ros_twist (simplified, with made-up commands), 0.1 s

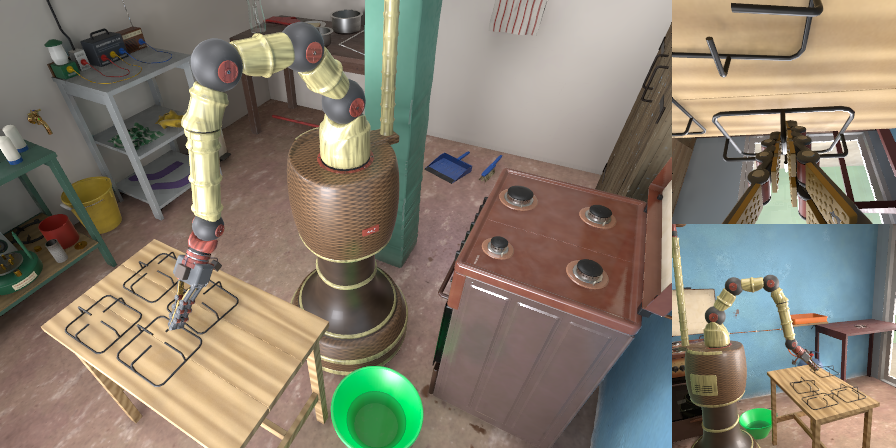R 245 -637 739, 36 -59 -72, 85 53 -1, 5. Base. Camera 1055 -500 1658, -69 30 -66, 44 90 -4

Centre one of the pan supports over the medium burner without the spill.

twist: {linear: {x: 0.000, y: 0.000, z: 0.000}, angular: {x: 0.00, y: 0.00, z: 0.00}}
gripper: {position: 0.000}
cmd_vel: {linear: {x: 0.000, y: 0.000}, angular: {z: 0.00}}
